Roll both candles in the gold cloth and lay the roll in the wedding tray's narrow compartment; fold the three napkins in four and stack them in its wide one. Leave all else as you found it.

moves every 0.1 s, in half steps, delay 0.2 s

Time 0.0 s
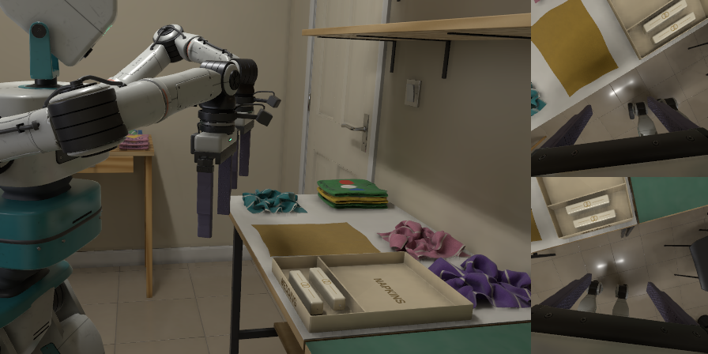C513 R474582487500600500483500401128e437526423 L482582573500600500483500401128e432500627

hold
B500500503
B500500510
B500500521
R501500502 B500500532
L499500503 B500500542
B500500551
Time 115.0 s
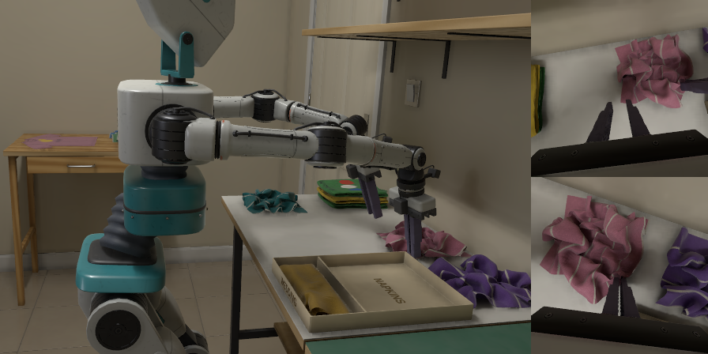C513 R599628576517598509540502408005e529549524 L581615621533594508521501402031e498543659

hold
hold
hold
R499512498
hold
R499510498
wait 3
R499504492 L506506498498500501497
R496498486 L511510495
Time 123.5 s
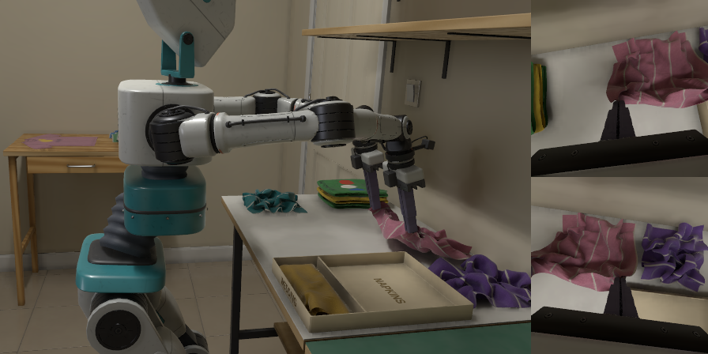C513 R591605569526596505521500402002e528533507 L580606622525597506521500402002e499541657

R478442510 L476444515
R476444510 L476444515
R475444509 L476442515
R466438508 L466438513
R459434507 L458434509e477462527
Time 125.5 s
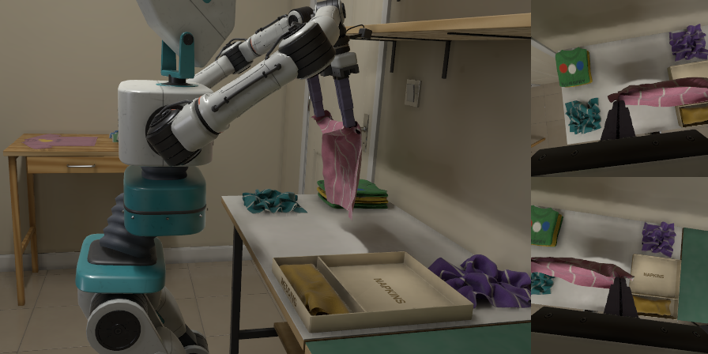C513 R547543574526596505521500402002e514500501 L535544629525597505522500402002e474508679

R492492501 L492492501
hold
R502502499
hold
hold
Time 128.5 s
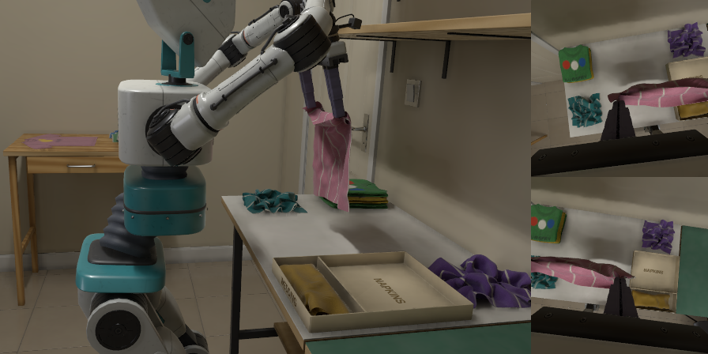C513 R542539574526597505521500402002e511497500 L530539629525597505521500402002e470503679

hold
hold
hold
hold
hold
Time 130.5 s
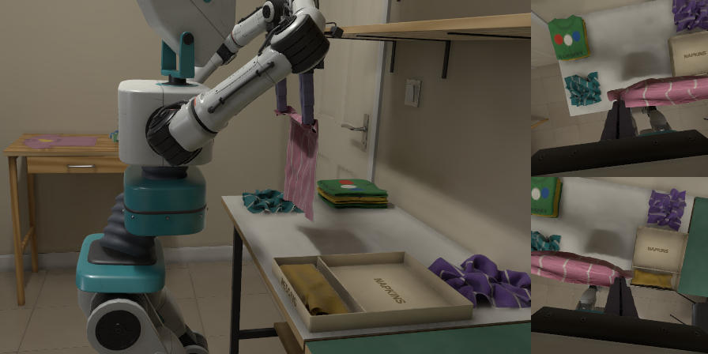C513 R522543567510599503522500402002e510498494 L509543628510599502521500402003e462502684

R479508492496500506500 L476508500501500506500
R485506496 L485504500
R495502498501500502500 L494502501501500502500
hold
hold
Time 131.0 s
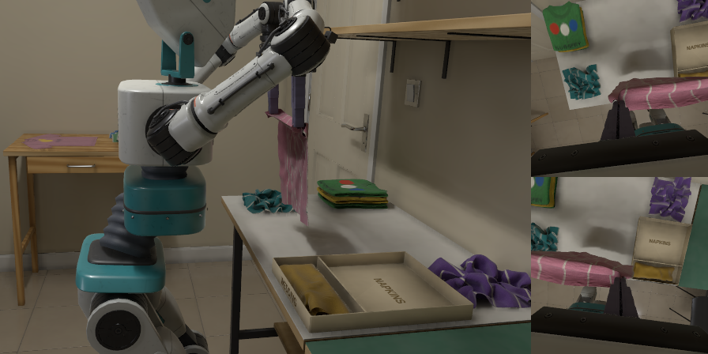C513 R517545566505600501522500402002e510498493 L503545628506600501521500402002e461503686

hold
hold
hold
hold
hold
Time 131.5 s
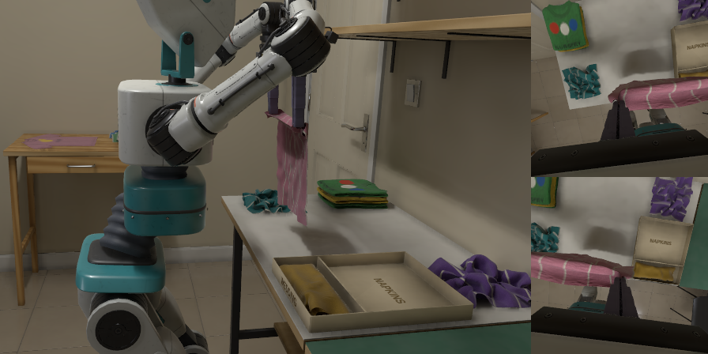C513 R517545566505600502522501402002e510499493 L503545628505600501521500402002e461503686

hold
hold
hold
hold
hold
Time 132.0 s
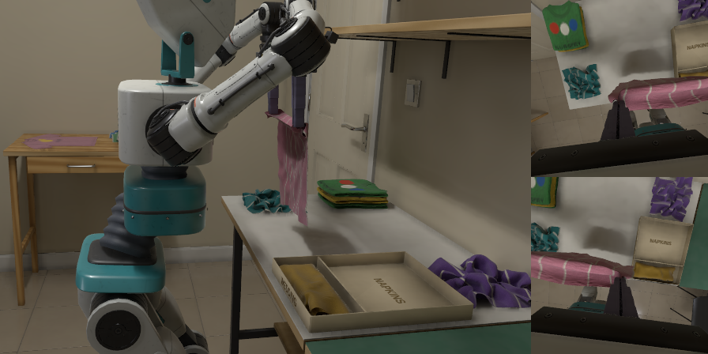C513 R517545566505600502522500402002e510499493 L503545628505600501521500402002e461503686

hold
hold
hold
hold
hold
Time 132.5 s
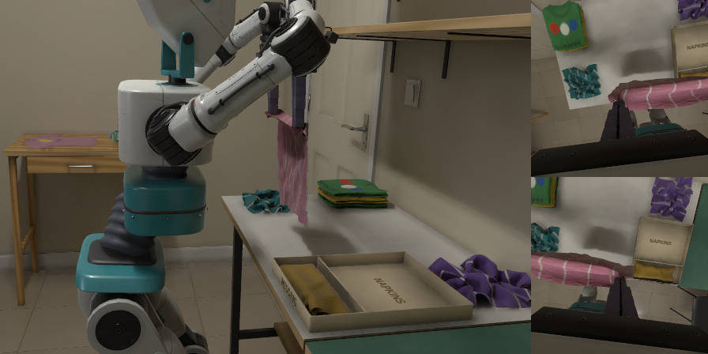C513 R517545566505600502522500402002e510499493 L503545628506600501521500402002e461503686

hold
hold
hold
hold
hold
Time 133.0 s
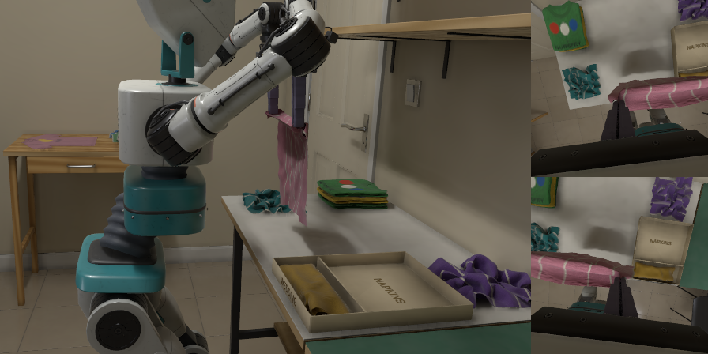C513 R517545566505600502522500402002e510499493 L503545628506600501521500402002e461503686

hold
hold
R498512505 L498508505
R497526508 L496518511
R496532511e502502506 L497524512
R496532511498502501500 L496522511
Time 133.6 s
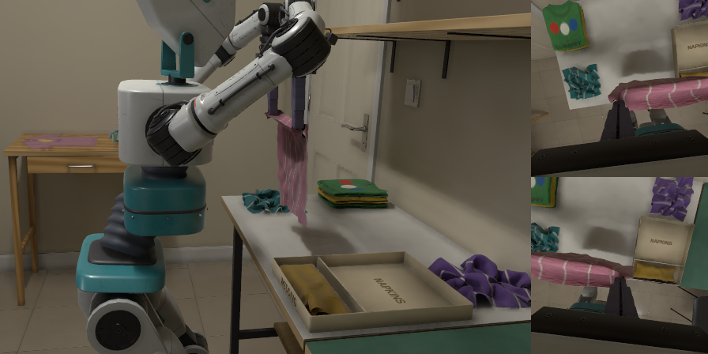C513 R517546566505600502522501402002e510499493 L503546629506600502521500402002e461504686

R496530511 L494520511499500503500
R496530511 L497522512
R500532509 L498526512
R501534506 L499528507
R501536506 L501528506e492506508
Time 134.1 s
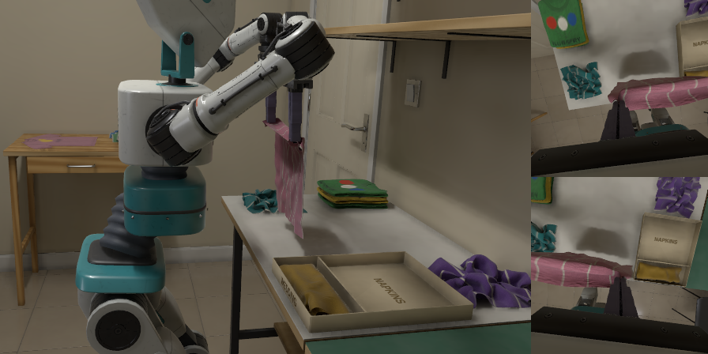C513 R515555570505600501521500402002e512500495 L502552632504600501521500402002e459508690

R501536506 L502528506
R501534506 L501528506
R502532506 L503528507
R511530506 L512524508
R522524506e506506504 L522522506
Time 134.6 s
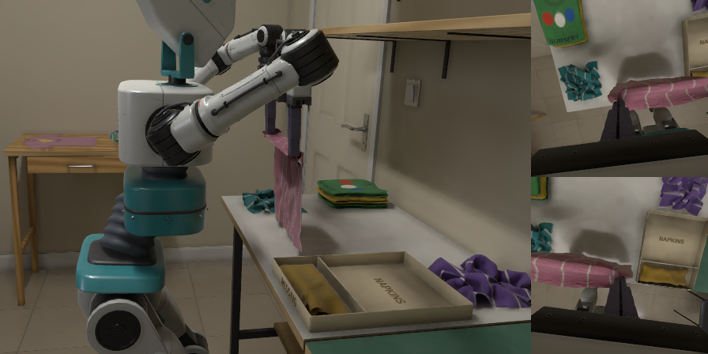C513 R516565571505600501521500402002e515504496 L502560633504600501521500402002e458511692

R527520506 L527522506
R526520504 L527522506
R526522504 L525520507
R528522505 L527520506
R531526506499500498500 L529526507
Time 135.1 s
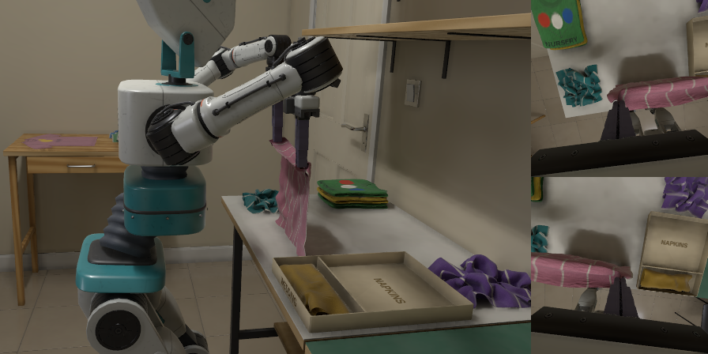C513 R522572573504600501521500402002e518507498 L509567635504600501521500402002e461514693

R534532507 L534532509
R535534506 L536534508
R535534506 L535534506
R535534506 L534534509
R536534508 L534534509
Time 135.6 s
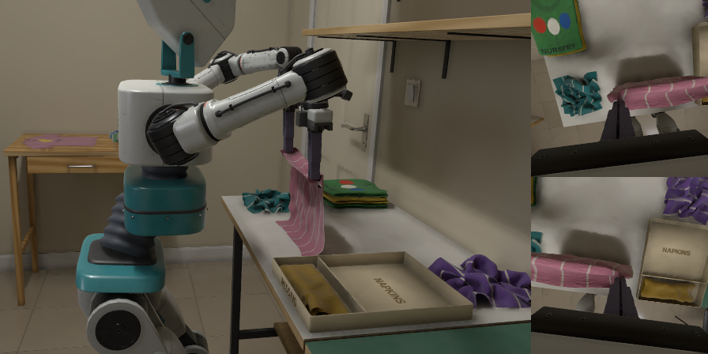C513 R530579575505600500521499402002e520511499 L517574637504600501521500402002e465517692

R536534508 L536534508
R535534506e507514510 L536534508e515508494
R535534506 L534534509
R535534506 L534532509
R535534506 L535534506
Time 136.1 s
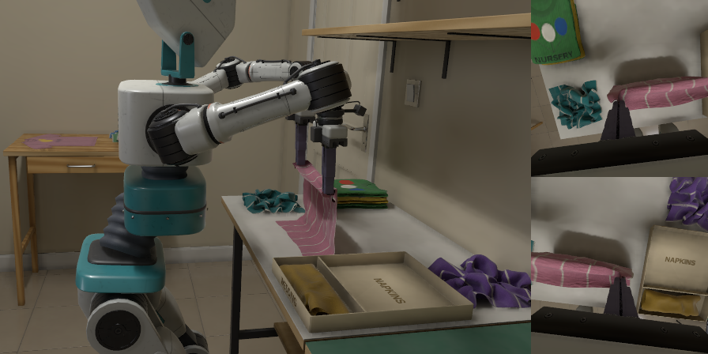C513 R540589577505600500521499402002e523517502 L527584639504600501521500402002e469521690

R535534506 L536534508
R536534508 L536534508
R536534508 L536534508
R538534507 L539536509
R538536507 L539536509
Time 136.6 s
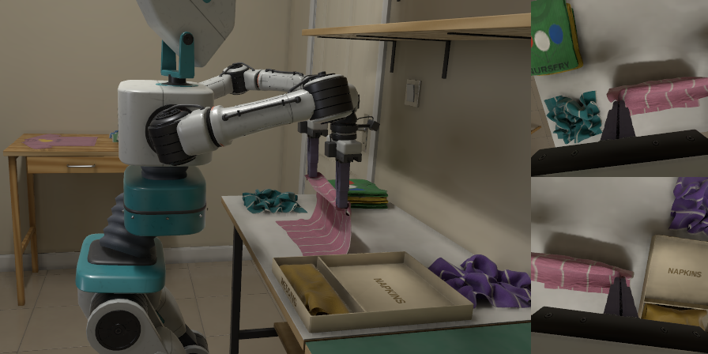C513 R550598579505600500521499402002e526522506 L537593641504600501521500402002e475526688

R539536509 L537536510
R538534507 L536536508
R538534507 L538536507e519512483
R538536507 L538534507
R538536507 L539536509
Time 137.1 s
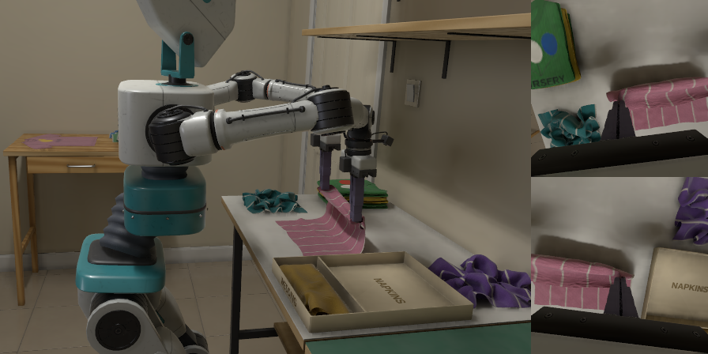C513 R561609582505600500521499402002e528531513 L548604643504600501521500402002e482532683

R535532506 L536534508
R521520504 L522520506
R507506501
hold
hold
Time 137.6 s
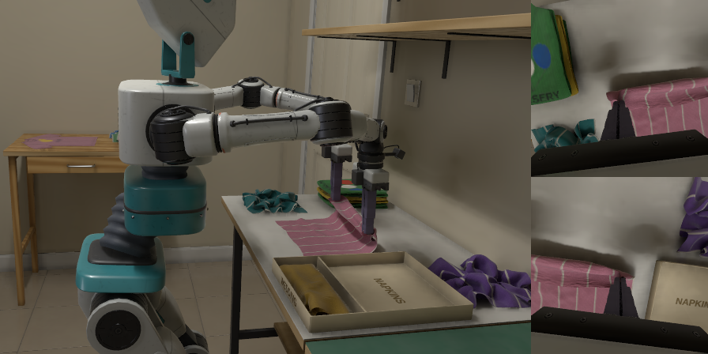C513 R568615583505600501521499402002e529535518 L555611645504600501521500402002e486535679

L500500500
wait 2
R487492495 L486498497
R473486492 L471496493501498497500
R466482493 L464492492
R466482493 L465494494
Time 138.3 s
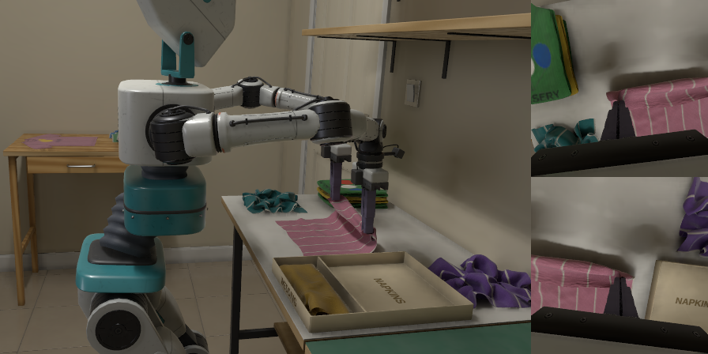C513 R567615583505600501521499402002e529535517 L554611645504600501521500402002e485535680

R466488491502502499500e495478474 L465498494499500498500
R463496490502500495500 L464502492500500496500
R461496491501500493500 L461502491501500493500e476490521
R461496491501500493500 L461502491501500493500
R463498490501500493500 L464502492501500493500
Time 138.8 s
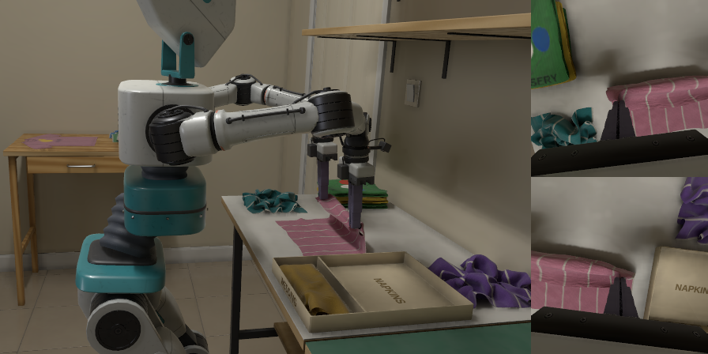C513 R557611580509600502521500402002e528529508 L543610642509600502521500402002e477533688

R465500489501500493500 L464504492502500495500
R468502492 L466508493503500497500
R471508493 L471510493501500497500
R473512492499500498500 L473512492
R473512492 L472512495
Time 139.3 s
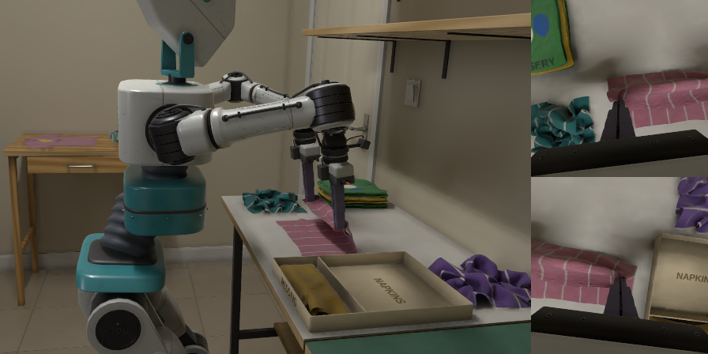C513 R548611578514599503521500402002e527526504 L534611640515599503521500402002e473533691

R473510492501502497500 L472512495501498497500
R473512492 L473512492
R473512492 L473512492501500497500e490496507
R474512491499500498500 L475510493
R485506496 L483506496
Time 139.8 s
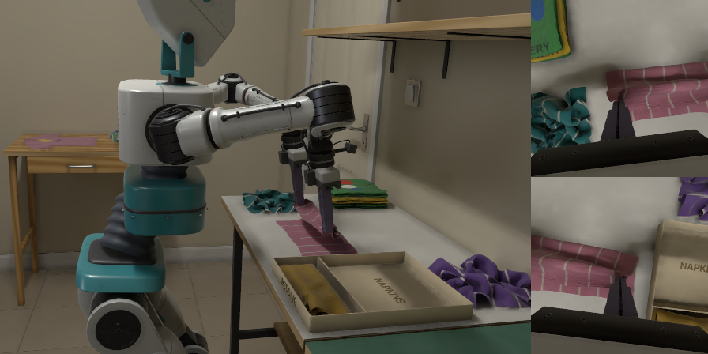C513 R539614576516599504520500402002e526526501 L526614638517598504522500402002e469534694

hold
R500500500
hold
hold
hold
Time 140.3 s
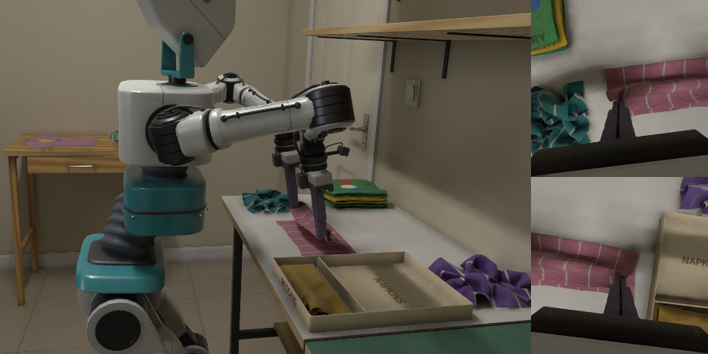C513 R537615575517598504521500402002e526526501 L523615637517598504522500402002e469534695

R496508495500500504500 L497506497500500504500
R491514493499500507500 L492514492499500507500
R490518491498500510500 L491518489498500510500
R490518491498500510500 L492518491498500510500
R490516491498500510500 L492516491500500509500
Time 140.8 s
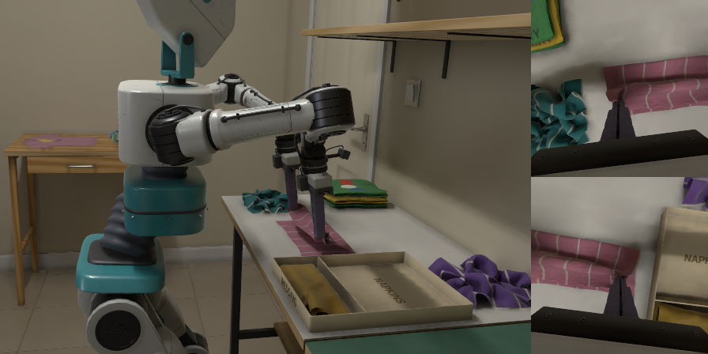C513 R535618574512599503521500402002e527528500 L522618636513599503522500402002e470535694

R488516492497500508500 L491516489500500509500
R487516490499500507500 L487514490500500509500
R485514491499500507500 L485514491499500507500
R483512492499500507500e500500500 L485512491498500505500
R483512492498500505500 L483512492498500505500
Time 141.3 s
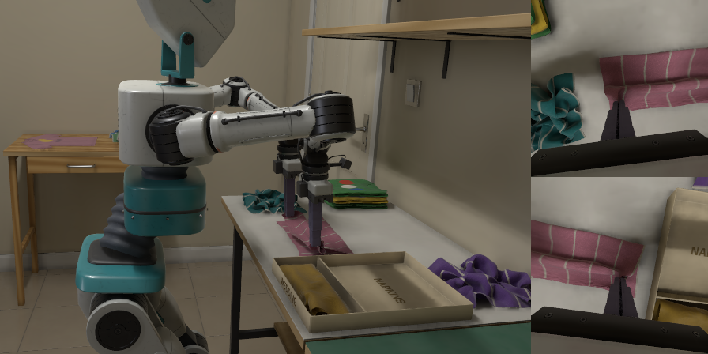C513 R532622572505600501521500402002e527531499 L519622633505600502521501402002e473537692

R483512492498500505500 L483512492499500507500
R484510494498500505500 L485512491499500507500
R491506495 L491506495
R497502497501500502500
hold
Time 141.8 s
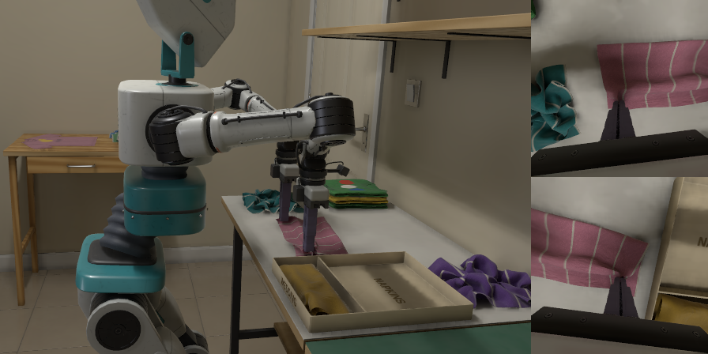C513 R528625570500600500521500402002e527532499 L515625631500600500521500402002e474538691

hold
R506478504499500494500 L506478504501500493500
R512456508502500488500 L511456506502500488500
R514446507503500486500 L513446505503500486500
R518448505503500486500 L516448506503500488500e488470503
